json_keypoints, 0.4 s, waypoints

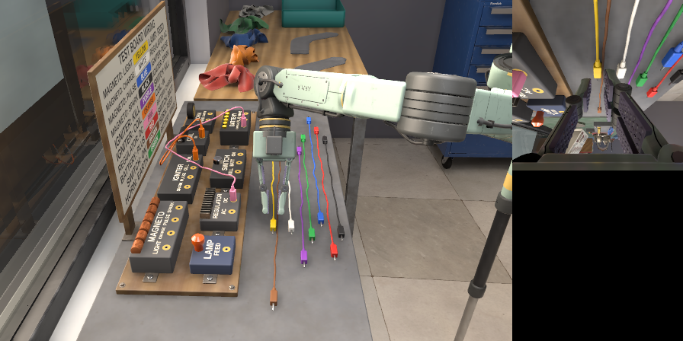R 704 98 48, 1 54 -84, -100 2 0, 18. Base. Camera 697 854 594, 5 -85 -52, -100 -4 -2
{"arm": {"points": [703.3, 32.7, 148.8, 723.1, 97.4, 47.9, 685.5, 98.1, 47.9]}, "base": [0.0, 0.0, 0.000]}

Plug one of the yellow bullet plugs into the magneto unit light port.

{"arm": {"points": [703.4, 33.1, 128.3, 723.0, 97.8, 27.4, 685.9, 98.5, 27.5]}}
